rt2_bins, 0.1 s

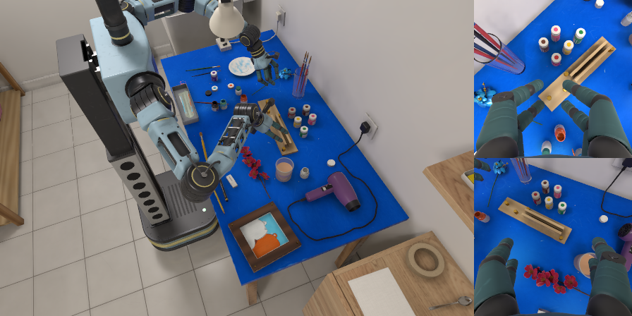R 465 -235 208, 52 24 -82, 41 -91 -1, 112, tips 19 -66 131, 19 66 131, -19 66 131, -19 -66 131. L 594 29 179, 32 -34 -88, -74 -67 -1, 27, tips 18 21 131, 19 -22 131, -19 -21 131, -19 21 131. Base. Camera 101 -956 1185, 17 54 -83, 93 -36 -5

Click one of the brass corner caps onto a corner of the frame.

0 128 128 128 128 128 128 0 128 128 128 128 128 128 128 128 128 128 128 128 129 130 114 128 128 128 193 128 128 128 128 128 128 128 128 128 128 128 128 128 128 128
